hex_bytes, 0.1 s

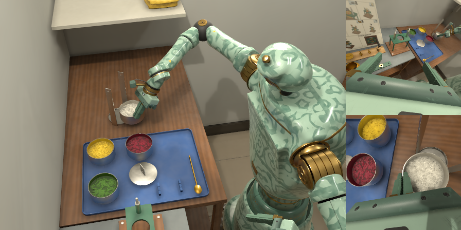R -169 1040 1054, -48 83 -28, -50 1 87, 3. L 158 807 386, -72 55 42, 45 -8 89, 110. Base. Camera 1112, -1 70 71, 100 2 0

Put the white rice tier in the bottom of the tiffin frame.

84284F83780B7E9808FF9800800800800800800000800800800
